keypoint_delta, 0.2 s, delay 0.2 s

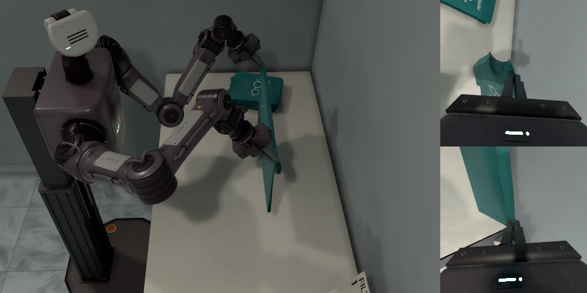R 142 1022 900, 65 76 1, 76 -65 2, 4. L 134 1025 1347, 64 77 2, 77 -64 1, 4. Base. Camera 1402, -1 73 68, 100 1 0

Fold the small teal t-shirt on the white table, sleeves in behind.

R495492507511491500503495500 L495491508503498499511493499 B500500500
